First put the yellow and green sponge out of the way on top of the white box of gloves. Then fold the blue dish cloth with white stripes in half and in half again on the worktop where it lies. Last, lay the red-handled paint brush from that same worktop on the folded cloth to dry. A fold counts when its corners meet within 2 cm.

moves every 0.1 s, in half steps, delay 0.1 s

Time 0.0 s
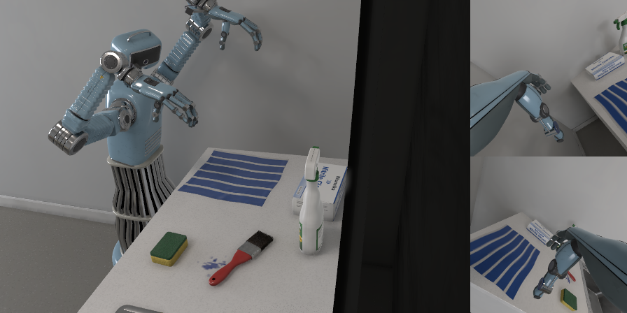C529 R443626543500600500595500468108t516523626i525655627m507655627r489656622l472656603e356634544 L497594622500600500405500532108t516477626i525345627m506345627r489344622l472344603e456589699

hold
R500502494501504499500
R498508483503510497500
R497514467506518495500 L499500501
R499520455507526490500
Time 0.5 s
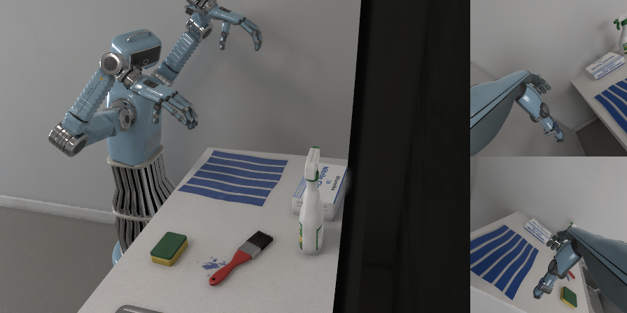C529 R443628540501600502593499463108t516523626i525655627m507655627r489656622l472656603e356636543 L497594622500600500405500532108t516477626i525345627m506345627r489344622l472344603e456589699

R497524448506530489500
R497526445506532489500
R496526443507532487500
R496526443507532487500
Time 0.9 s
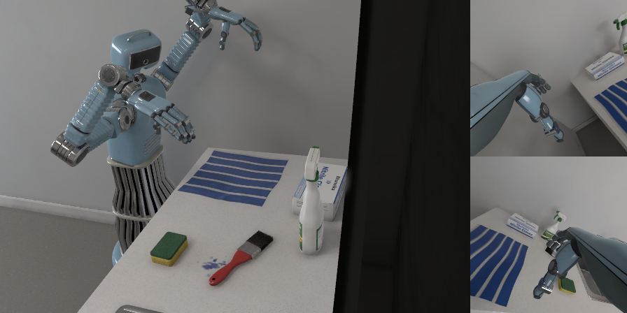C529 R443633529511599506582495443108t516523626i525655627m507655627r489656622l472656603e356644542 L497594623500600500405500532108t516477626i525345627m506345627r489344622l472344603e456589699

R497526442506532486500
R497526442505532487500
R496526443503532486500
R496526443503534486500
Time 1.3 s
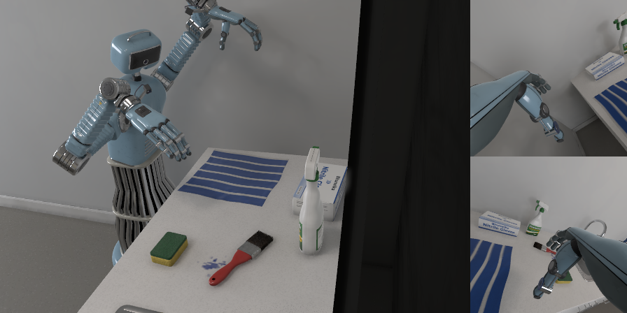C529 R442639516523597507565490424108t516523626i525655627m507655627r489656622l472656603e355652541 L497594623500600500405500532108t516477626i525345627m506345627r489344622l472344603e456589699

R496528443503534486500
R497528445500532486500
R497528445500532486500
R497528445502532484500
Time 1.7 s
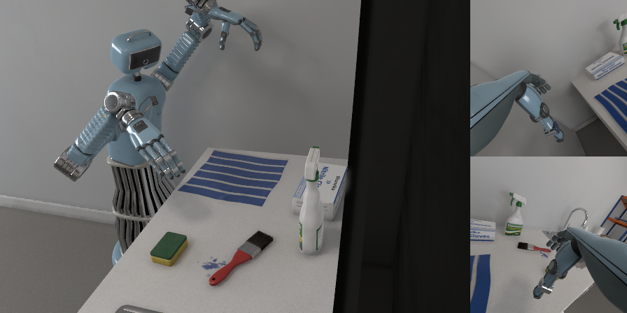C529 R442645503535594502543486411108t516523626i525655627m507655627r489656622l472656603e354658541 L497594623500600500405500532108t516477626i525345627m506345627r489344622l472344603e456589699

R497526445499532484500e499512501
R497528445499532484500e499508501
R497528445499532484500
R497528445499532484500
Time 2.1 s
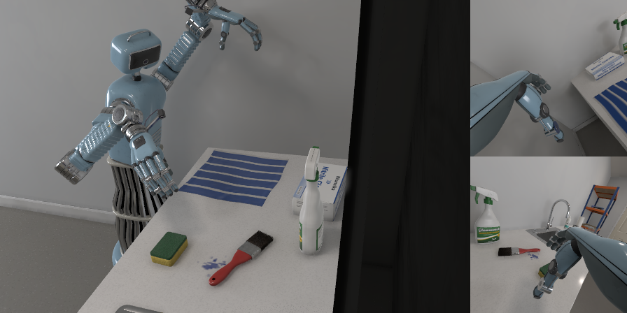C529 R442651490545589493518483403108t516523626i525655627m507655627r489656622l472656603e354661542 L497594623500600500405500532108t516477626i525345627m506345627r489344622l472344603e456589699

R497528445498534486500
R497528445498534486500
R499526446496532484500
R499528446495532486500
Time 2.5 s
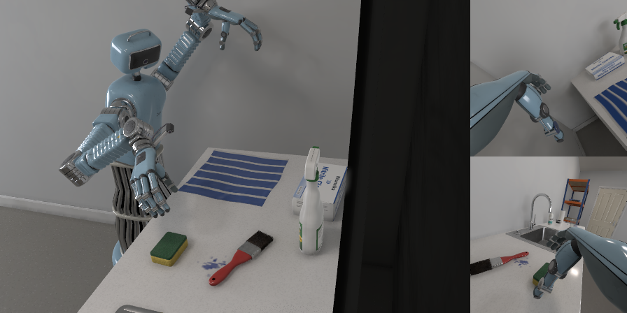C529 R442657477551584480491482402108t516523626i525655627m507655627r489656622l472656603e357663541 L497594623500600500405500532108t516477626i525345627m506345627r489344622l472344603e456589699

R499528446493532487500
R499526449493530487500
R500520459495526489500e531510498
R501516469495518491500
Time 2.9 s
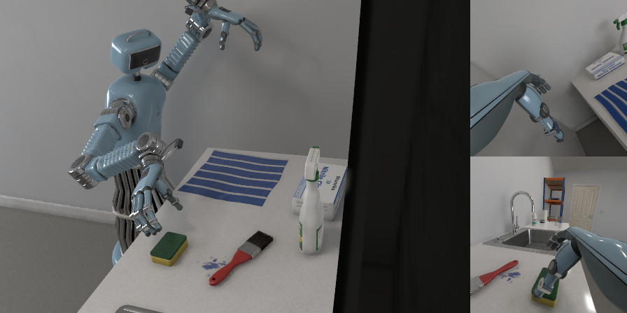C529 R442662465553577465467480408108t516523626i525655627m507655627r489656622l472656603e364666541 L497594623500600500405500532108t516477626i525345627m506345627r489344622l472344603e456589699

R501508483496510496500
R500502494499504499500
hold
hold
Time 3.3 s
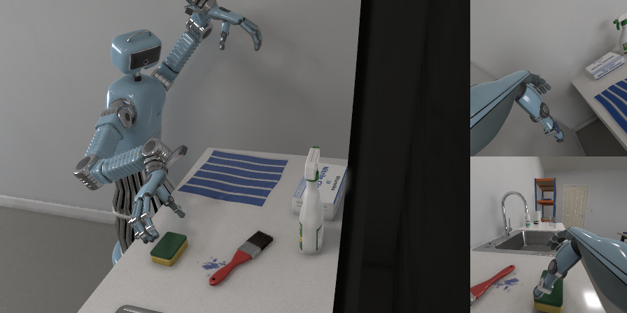C529 R442664461552575459460479411108t516523626i525655627m507655627r489656622l472656603e368667540 L497594623500600500405500532108t516477626i525345627m506345627r489344622l472344603e456589699

R499500501
hold
R499502501
R496516501
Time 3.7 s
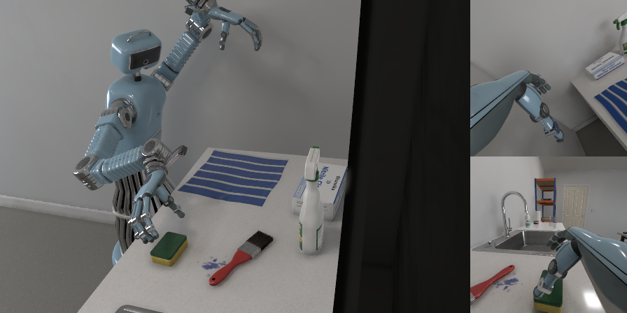C529 R442664461552575459461479411108t516523626i525655627m507655627r489656622l472656603e368667540 L497594623500600500405500532108t516477626i525345627m506345627r489344622l472344603e456589699

R493532501
R493542501
R494546500
R496544501
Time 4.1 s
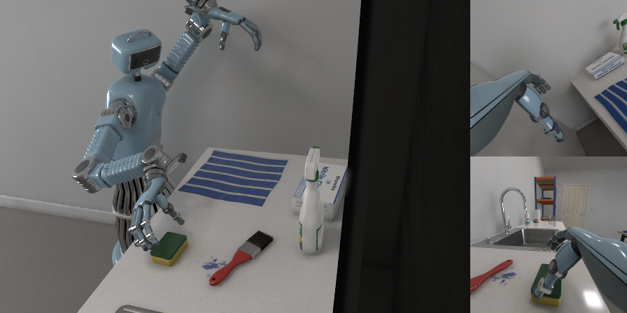C529 R441671461552575459461479410108t516523626i525655627m507655627r489656622l472656603e366670541 L497594622500600500405500532108t516477626i525345627m506345627r489344622l472344603e456589699

R496540501e490514504
R499536501
R500534500
R500532500
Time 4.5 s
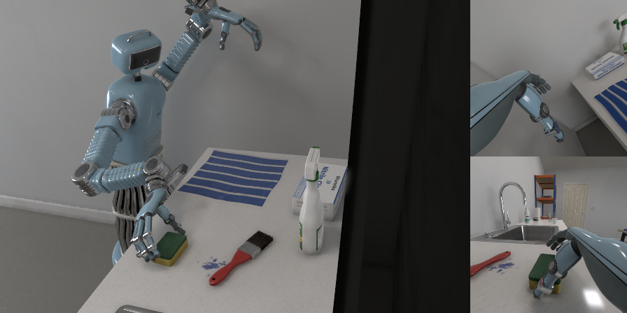C529 R440680461552575459461479410108t516523626i525655627m507655627r489656622l472656603e364674542 L497594623500600500405500532108t516477626i525345627m506345627r489344622l472344603e456589699

R499526501
R499518501
hold
Rt497499500
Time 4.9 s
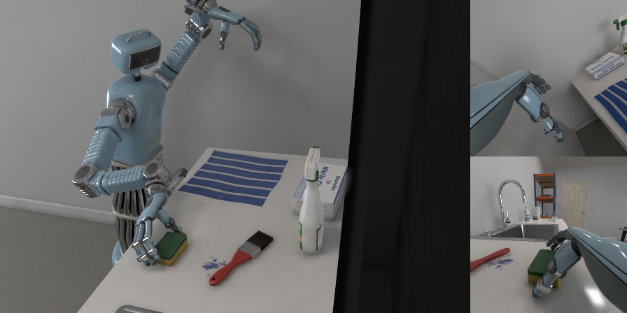C529 R440683461553574460460480410108t519523627i525655627m507655627r489656622l472656603e363677543 L497594623500600500405500532108t516477626i525345627m506345627r489344622l472344603e456589699

L501500499
R503510500t497506499i500493500m500493500r500493500l500496503
R503500500t497509502i500488500m500488500r500488500l500491503
R501490499t498513500i500488500m500488500r500488500l500491502
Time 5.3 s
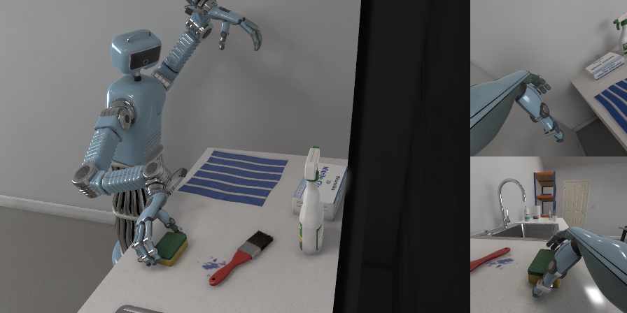C529 R440683462554575461461481410108t518525627i525651628m506651627r489652622l472653605e363677543 L497594623500600500405500532108t516477626i525345627m506345627r489344622l472344603e456589699

R500488497i500488500m500488500r500488500l500488500
Rt500512499i500495500m500495500r500495500l500496499
Ri500495500m500495500r500495500l500496500 L499498501
R499498501i500496500m500495500r500496500l500497500
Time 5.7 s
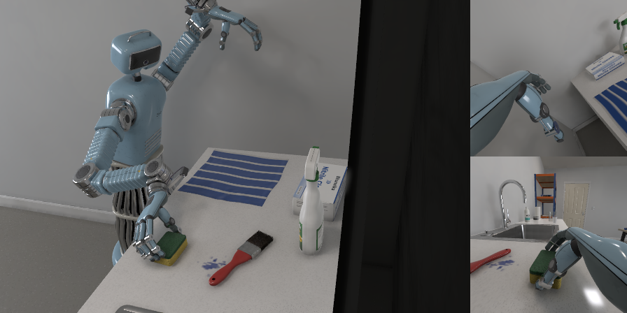C529 R441682461552575460461479410086t516536629i525638627m506640627r489640622l472641606e364676543 L497594623500600500405500532108t516477626i525345627m506345627r489344622l472344603e456589699

Rt500497500i500498500m500498500r500493500l500494500
Rt500500501i500493500m500493500r500490500l500491500
Rt500505500i500491500m500493500r500490500
hold
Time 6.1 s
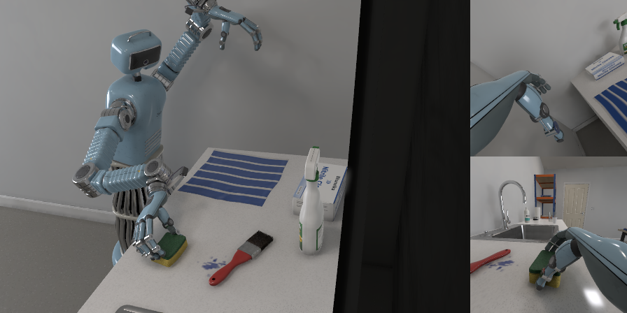C529 R440682461552575459461479411081t516537628i525633627m506636627r489633622l472633607e364676543 L497594622500600500405500532108t516477626i525345627m506345627r489344622l472344603e456589699

hold
Rt500506500i500497500m500495500r500498501l500497500
R500500500m500494500l500495500
Rt499503500r500499500
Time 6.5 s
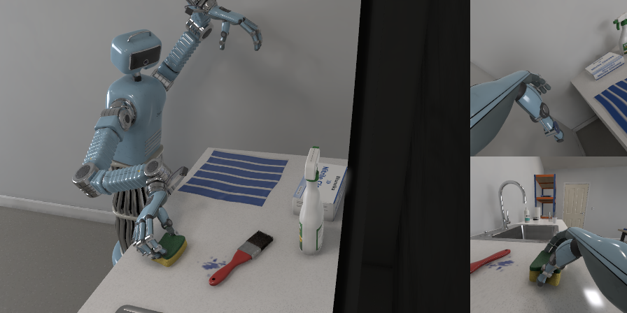C529 R440681461552575459461479411069t517544628i525626627m506632627r489631622l472630606e364676543 L497594622500600500405500532108t516477626i525345627m506345627r489344622l472344603e456589699

Rm500495500r500499500l500496500
R501496501t499501500
R511482506500498500500
R521464511500494500500t499500500r500499500e509480495
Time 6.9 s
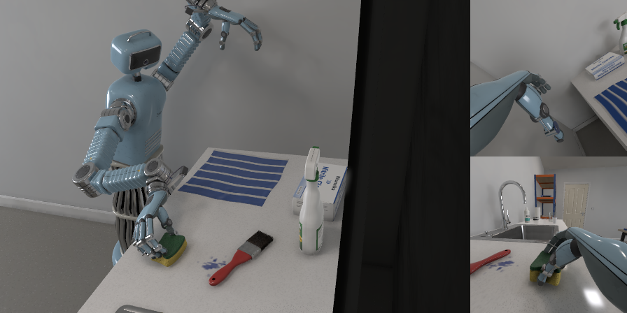C529 R441681461552575460461479410067t517544628i525625627m506630627r489632622l472625606e364676543 L497594623500600500405500532108t516477626i525345627m506345627r489344622l472344603e456589699

R529448516500492500500e514472492
R539440521500490500500e523472492
R552442526500486500500
R564448530500484500500
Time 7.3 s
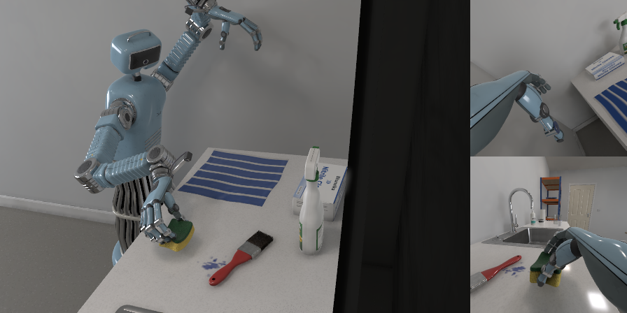C529 R448670465555575463467479408068t516543628i525625627m506629627r489632622l472625606e368671541 L497594623500600500405500532108t516477626i525345627m506345627r489344622l472344603e456589699

R578458536500482500500t500501500m500498500r500499500
R588464541500478500500
R591468544500476500500
R591470544499478499500
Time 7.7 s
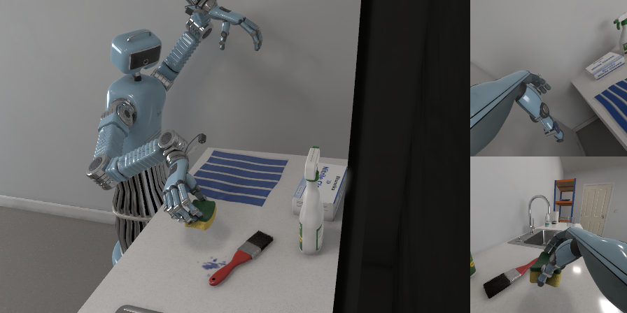C529 R466661474559576472481479404068t516543628i525625627m506629627r489632622l472625606e378668541 L497594623500600500405500532108t516477626i525345627m506345627r489344622l472344603e456589699

R592472545500478497500
R593474544501476499500e558488509
R593478544500476500500i500501500
R593480547499476499500
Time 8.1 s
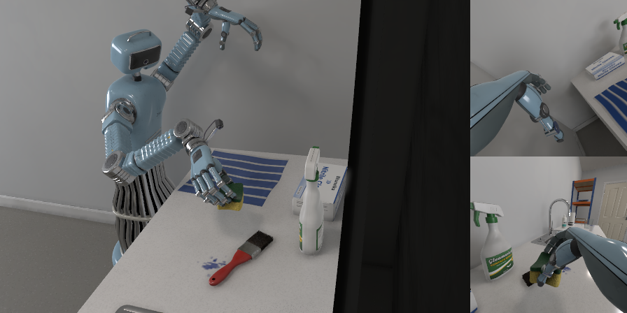C529 R487655483563575483497480402068t516543628i525625627m506629627r489632622l472625606e392666542 L497594623500600500405500532108t516477626i525345627m506345627r489344622l472344603e456589699

R593486547499476499500
R595490545499476499500
R596494547500476497500
R595498548501476499500
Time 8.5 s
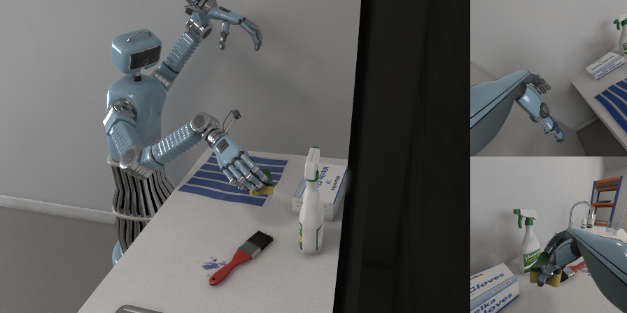C529 R508653494566575494515479403068t516543628i525626627m506629627r489632622l472625606e405665547 L497594623500600500405500532108t516477626i525345627m506345627r489344622l472344603e456589699

R593502547500476500500
R593504547499476499500
R595506545499476499500
R595508545499478499500
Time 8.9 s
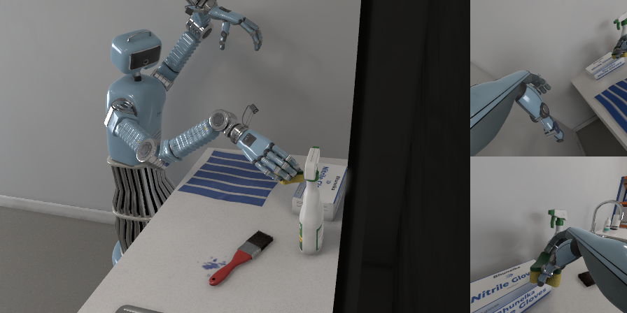C529 R529653505565575506532479408068t516543628i525626627m506629627r489632622l472625606e419662554 L497594623500600500405500532108t516477626i525345627m506345627r489344622l472344603e456589699

R592508545501478499500
R582508541501480499500
R563504532499484499500
R542504521499490499500
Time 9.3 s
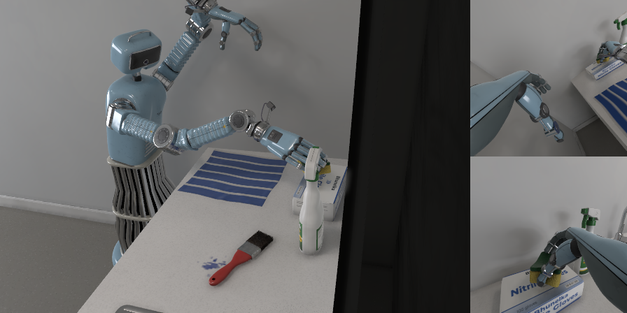C529 R548654515564575517547480414068t516543628i525626627m506629627r489632622l472625606e433654565 L497594623500600500405500532108t516477626i525345627m506345627r489344622l472344603e456589699

R521504508
hold
R499502499500500500500
hold
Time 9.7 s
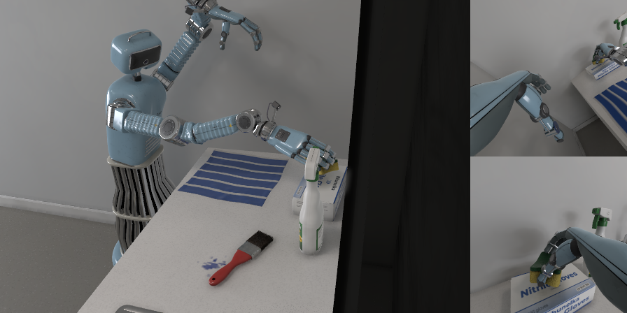C529 R552655517563575519550479416068t516543628i525626627m506629627r489632622l472625606e438649570 L497594623500600500405500532108t516477626i525345627m506345627r489344622l472344603e456589699

hold
R499512499
R500526500
R499534501
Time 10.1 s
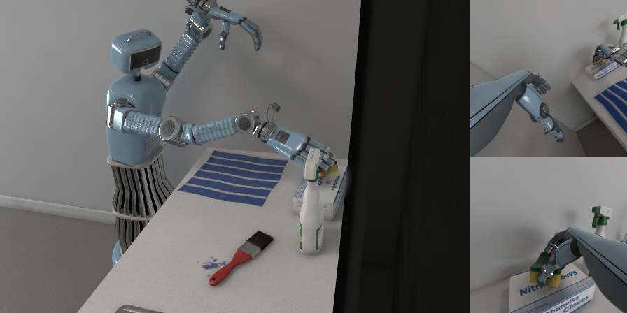C529 R552657516563575519550479416068t516543628i525626627m506629627r489632622l472625606e437650570 L497594623500600500405500532108t516477626i525345627m506345627r489344622l472344603e456589699

R499534501
R499530499
R500524500
R499512501
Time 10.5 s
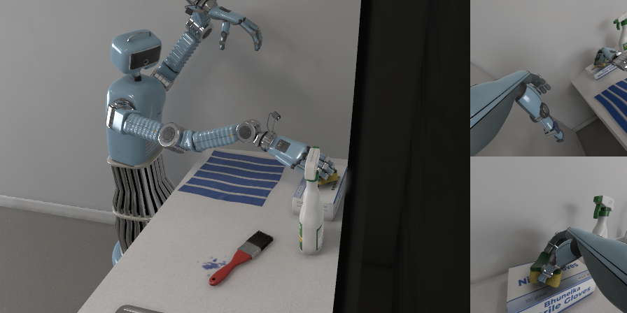C529 R552664516563575519550479416069t516543628i525626627m506629627r489632622l472625606e436655569 L497594623500600500405500532108t516477626i525345627m506345627r489344622l472344603e456589699

Rr500499500
hold
hold
Rt499499500i500502500m500499500r500502501l500503501
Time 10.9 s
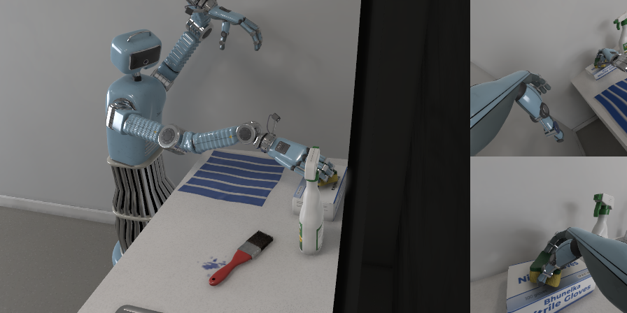C529 R552665516563575519550479416069t517543628i525626627m506630627r489632622l472625606e436657569 L497594623500600500405500532108t516477626i525345627m506345627r489344622l472344603e456589699

Rt499492501i500512501m500509501r500509501l500515503
Rt500485500i500518500m500519500r500513500l500526500
Rt500489500i500520500m500520500r500517499l500525496
Rt500487497i500514499m500517498r500515499
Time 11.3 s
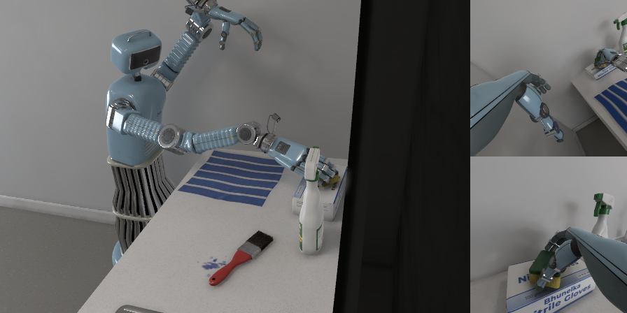C529 R552665516563575519550479416093t516533628i525641628m506644628r489643623l472647608e436657569 L497594623500600500405500532108t516477626i525345627m506345627r489344622l472344603e456589699

Rt500492498i500510499m500507499r500509500l501503498
Rt500496499r500503500l500501500
Rm500499500
Rr500499500
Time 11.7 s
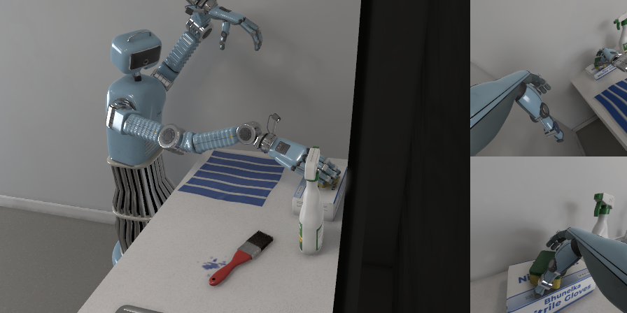C529 R552665517563575519550479416108t516525627i525653627m506655627r488655622l472655604e436657569 L497594623500600500405500532108t516477626i525345627m506345627r489344622l472344603e456589699

hold
Rl500501499
hold
hold
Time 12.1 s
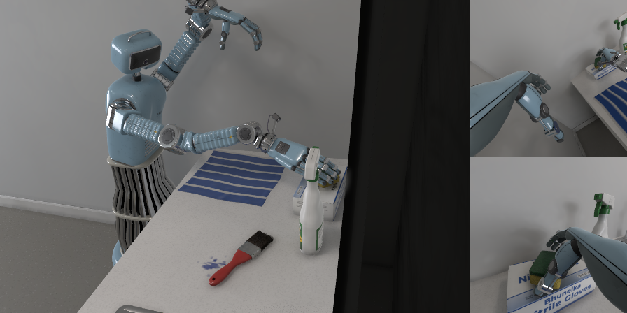C529 R552665517563575519550479416108t516525627i525653627m506654627r488654622l472653605e436657569 L497594623500600500405500532108t516477626i525345627m506345627r489344622l472344603e456589699

hold
hold
hold
hold
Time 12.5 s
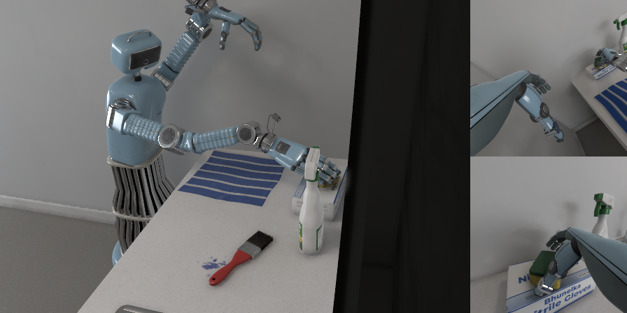C529 R552665517563575519550479416108t516525627i525653627m506654627r488654622l472653606e436657569 L497594623500600500405500532108t516477626i525345627m506345627r489344622l472344603e456589699

hold
hold
hold
hold
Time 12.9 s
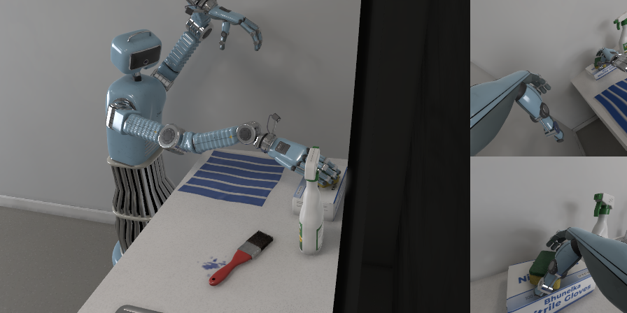C529 R552665517563575519550479416108t516525627i525653627m506654627r488654622l472653606e436657569 L497594623500600500405500532108t516477626i525345627m506345627r489344622l472344603e456589699

hold
R500490500
R499474501
R497456506
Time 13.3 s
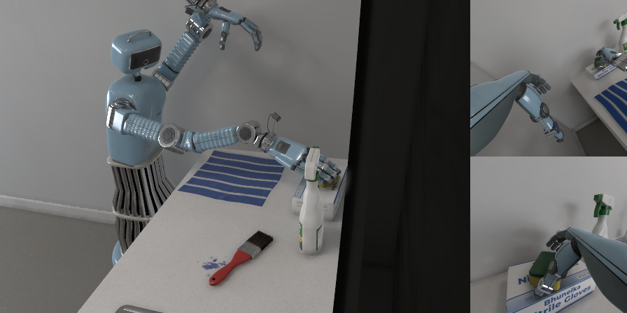C529 R552663516563575519550479416108t516525627i525653627m506654627r488654622l472653606e436656569 L497594623500600500405500532108t516477626i525345627m506345627r489344622l472344603e456589699

R494442508
R493442513
R491454517e490486490
R491470514
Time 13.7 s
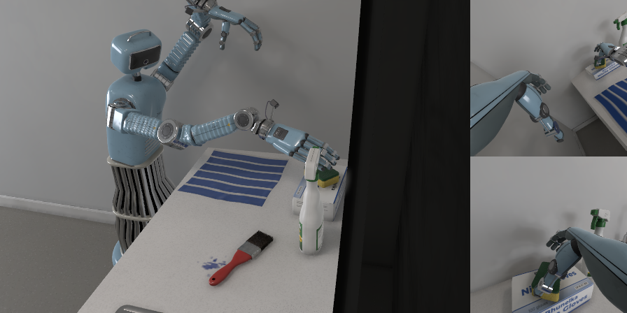C529 R551652519563575519550479416108t516525627i525653627m506654627r488654622l472653606e436652569 L497594623500600500405500532108t516477626i525345627m506345627r489344622l472344603e456589699

hold
R500498503
hold
hold
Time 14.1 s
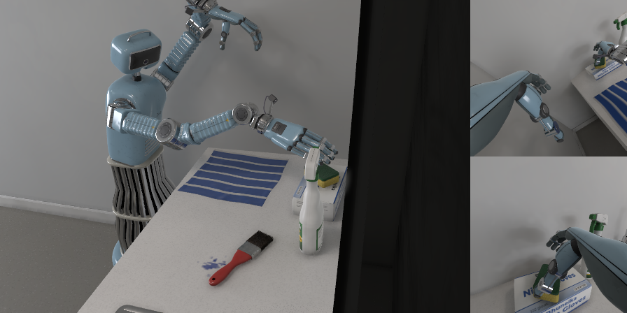C529 R550650520563575519550479416108t516525627i525653627m506654627r488654622l472653606e435651567 L497594622500600500405500532108t516477626i525345627m506345627r489344622l472344603e456589699

R499500501
R496500501t500506500i500493501m500493501r500494500l500497501 L499502499t500495500i500506500m500506500r500506500l500503503
R480504502498496504500t500508502i500487500m500487500r500488500l500488501 L499516493t500491502i500512500m500512500r500512500l500509503
R460506504497492511500t500511501i500488500m500488500r500488500l500489500 L499534482t500489501i500512500m500512500r500512500
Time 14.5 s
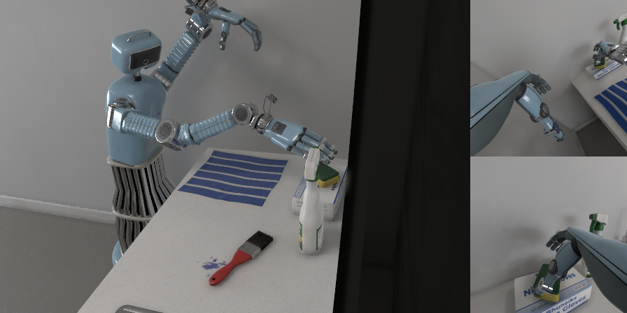C529 R549650520563575519550479416106t516527627i525650627m506650627r489651622l473650608e435651567 L497595622500600500405500532108t516475627i525348627m506348627r489347622l472346605e456589699

R435512507494488517500t500512501i500488500m500488500r500488500 L498554469500502500500t500490500i500512500m500512500r500512500l500512500
R415516512491482522500t500511499i500488500m500488500r500488500l499493497 L498572460t500488500i500512500m500512500r500512500l500511499
R402518515489478527500t500507500i500488500m500488500r500488500l500490499 L499584455500502500500i500512500m500512500r500512500l500511499
R399516518489478527500i500495500m500495500r500495500l500496500 L500586453500504500500t500493499i500510500m500511500r500510500e522526485
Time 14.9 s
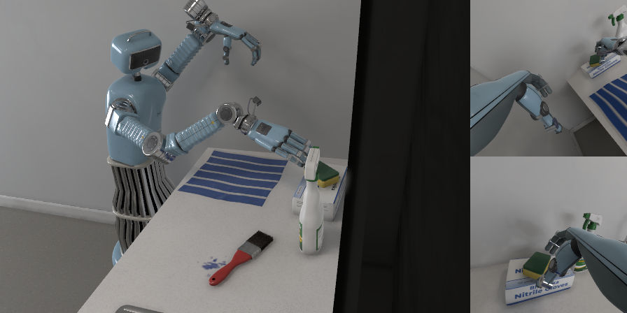C529 R534653522550584520561482423076t516541628i525633627m506634627r489634622l473637607e424658557 L497608615500600500406500533082t516463630i525365627m506364627r489364622l473362607e460593698

R399514518486478526500i500496500m500496500r500496500l500496500 L499586455t500494498i500505500m500505500r500505500l500505500
R399514518486476526500t500504498e418492457 L498586455499502499500t500494500i500503500m500503500r500503500
R398516517485476528500t500505499 L499588452499502499500t500499500i500502500
R396516518485476528500t500501500i500498500 L499588452500504500500t500494501i500506500m500504500l500501500
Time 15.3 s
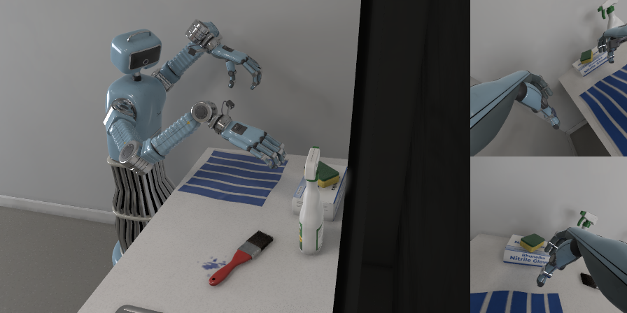C529 R511657526531594517575487435068t516543628i525627627m506628627r489629622l473631606e406660546 L497627605501600500406501535066t516455628i525372627m506372627r489371622l473368606e465599693

R398518520485476525500t500506501i500495500m500496500 L499586455t500495500i500501500m500501500
R400524520485476525500t500502500i500499500m500499500 L499588455499502501500t500496500i500499500e512534466
R405528518484476524500t500507500i500497500m500498500 L499588452497504500500t500501500i500498500e511536462
R412530517484478521500t500503499i500503500m500501500 L500586453t500499500i500498500m500499500e510538461
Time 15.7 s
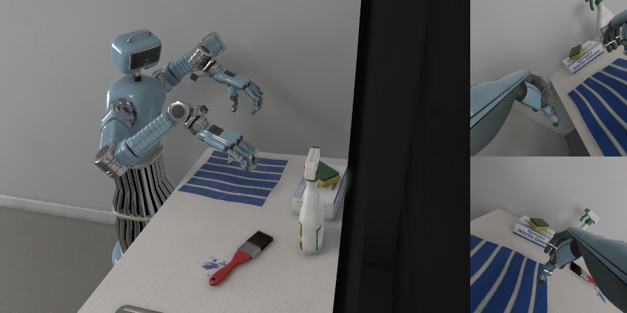C529 R489662529511599508587494450061t516548628i525624627m506626627r489628622l473631606e387657540 L497647594500600500407500537060t516450628i525374627m506374627r489372622l473369606e468607685

R432526515488484517500t500502500m500501500 L500582456i500499500e507538463
R453520509493488513500 L498576460500502500500
R477510505 L501560469
L501538480499502499500
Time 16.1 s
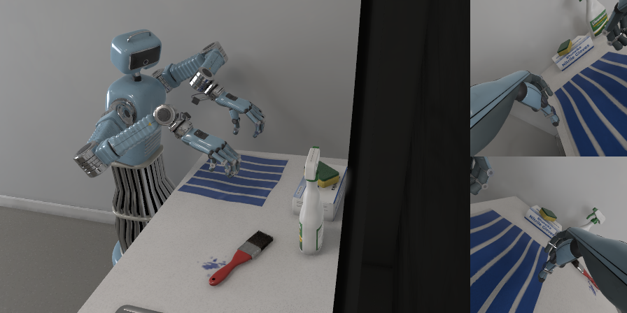C529 R475668531501600500592499460059t516551628i525627627m506627627r489628622l473631606e372654539 L497664584500600500408500539060t516450628i525373627m506373627r489372622l473369606e470615677

R497498503499500501500 L497518491
L499506499
hold
R500500500
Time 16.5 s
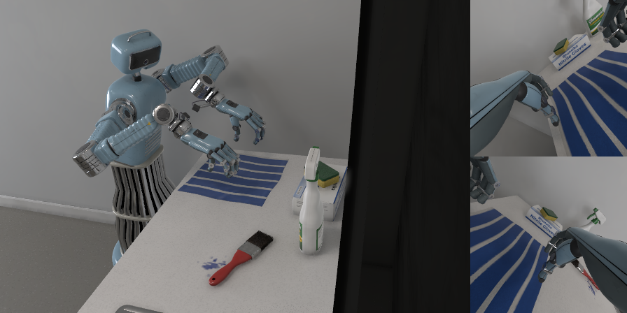C529 R475668531500600499592499461060t516551628i525627627m506627627r489628622l473631606e371654539 L497668582501600500408501539060t516449628i525373627m506373627r489372622l473369606e470619674

hold
L501498501
R499508501 L501504501
R500528500 L500516503
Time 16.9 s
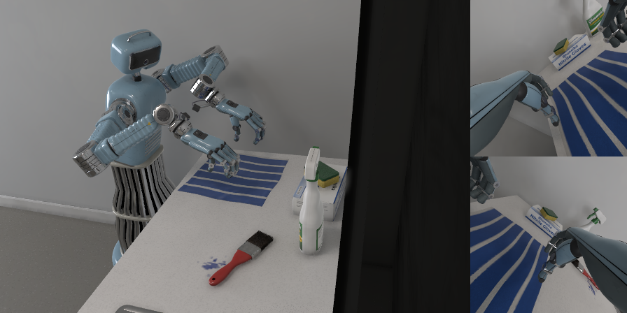C529 R475668531500600499592499461060t516551628i525627627m506627627r489628622l473631606e372654539 L497668582501600500408501539060t516449628i525373627m506373627r489372622l473369606e470619674

R500544500 L499532501
R500552500 L500540500
R499552501 L500542500
R499546501 L499540501e503514494
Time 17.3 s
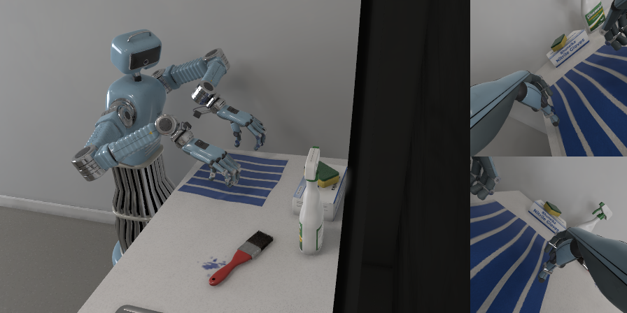C529 R475678531500600499592499461060t516551628i525627627m506627627r489628622l473631606e369657539 L497675583501600500408501539060t516449628i525373627m506373627r489372622l473369606e471622674

R499536501 L499532501
R500528503 L499524501
R500520503 L500516503
L500506500
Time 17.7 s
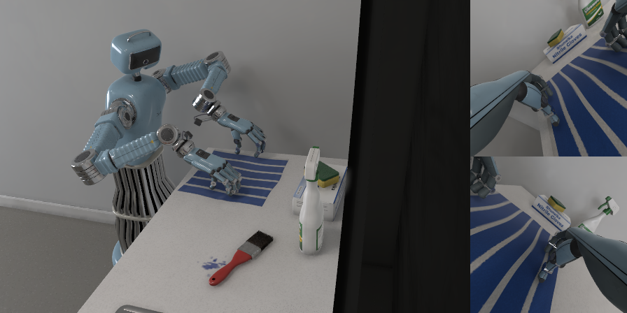C529 R475686531500600499592499461060t516551628i525627627m506627627r489628622l473631606e368662540 L497682583501600500408501539060t516449628i525373627m506373627r489372622l473369606e472625673

L500500500
hold
hold
hold
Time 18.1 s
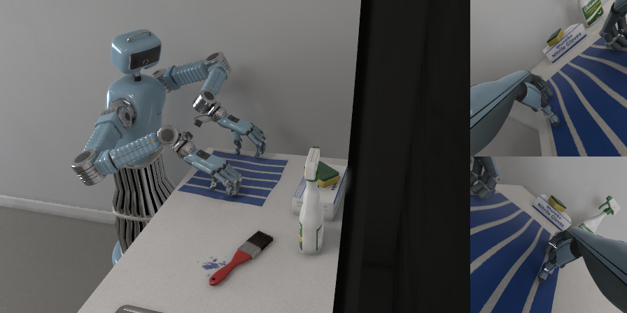C529 R475686531500600499592499461060t516551628i525627627m506627627r489628622l473631606e368662540 L497682582501600500408501539060t516449628i525373627m506373627r489372622l473369606e472625673

hold
hold
hold
R500504500t500505499i500495500m500495500r500495500l500496500
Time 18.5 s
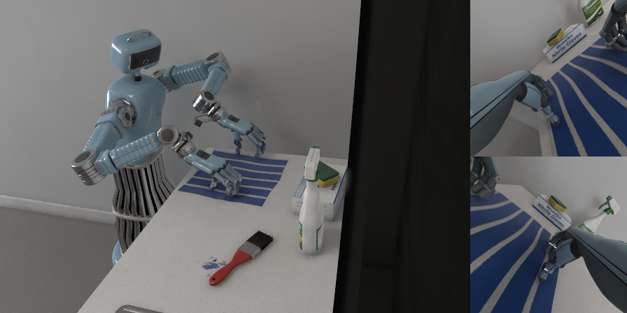C529 R475686531500600499592500461060t516551628i525627627m506627627r489628622l473631606e368662540 L497682582501600500408501539060t516449628i525373627m506373627r489372622l473369606e472625673

hold
Rt500505500i500495500m500495500r500495500l500496500
Rt500505499i500495500m500495500r500495500l500495500
Rt500505499i500495500m500495500r500495500
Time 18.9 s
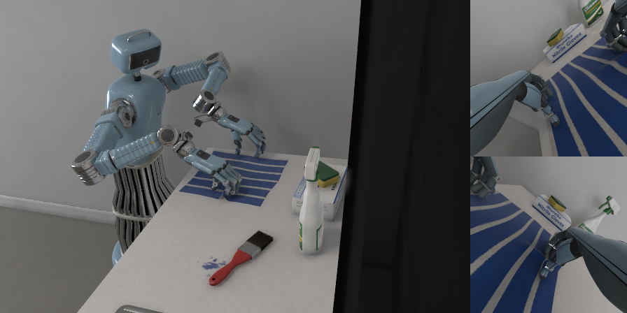C529 R475686531500600499592499461049t516556628i525622627m506622627r489623622l472626606e368662540 L497682583501600500408501539060t516449628i525373627m506373627r489372622l473369606e472625673

Ri500495500m500495500r500495500l500495500
Rt500505499i500495500m500495500r500495500l500495500
Rt500505499i500495500m500495500r500495500l500495500
Rt500505499i500495500m500495500r500495500l500495500
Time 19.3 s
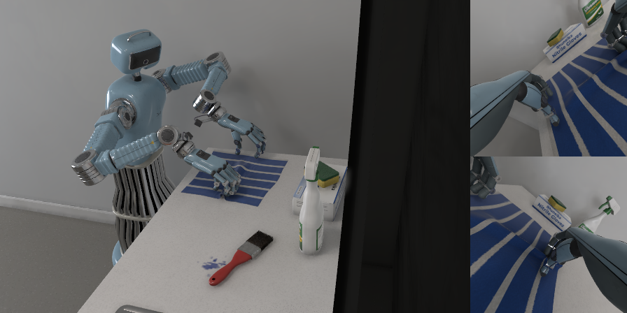C529 R475686531501600499592499461035t516564627i525616627m506616627r489617622l472620606e368662540 L497682583501600500408501539060t516449628i525373627m506373627r489372622l473369606e472625673

Rt500505502i500495501m500495501r500495500l500495500
Rt500505500i500495501m500495500r500495500l500495500 L499498501
Rt500505499i500495500m500495500r500495500l500495500
Ri500495500m500495500r500495500l500495500
